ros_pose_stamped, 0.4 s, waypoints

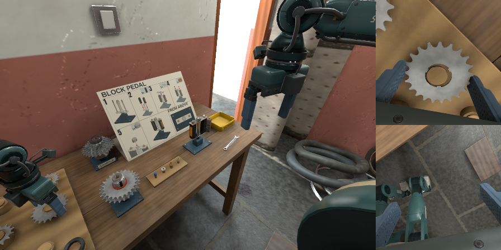R 335 -344 304, 0 0 -100, 0 -100 0, 110. L 515 227 44, 1 0 -100, -67 -74 -1, 85. Base. Camera 110 -37 509, 75 -34 -56, -41 -91 0
right_pose: {position: {x: 0.3350, y: -0.3445, z: 0.3040}, orientation: {x: 1.000, y: 0.000, z: 0.000, w: 0.000}}
right_gripper: {position: 0.1100}
left_pose: {position: {x: 0.5151, y: 0.2268, z: 0.0444}, orientation: {x: -0.932, y: 0.361, z: -0.004, w: 0.003}}
left_gripper: {position: 0.0851}
base: {forward: 0.0000, left: 0.0000, turn_left: 0.000}

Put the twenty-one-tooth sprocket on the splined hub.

left_pose: {position: {x: 0.5143, y: 0.2228, z: 0.0683}, orientation: {x: -0.936, y: 0.353, z: -0.003, w: 0.002}}
left_gripper: {position: 0.0753}
base: {forward: -0.0001, left: 0.0001, turn_left: 0.000}
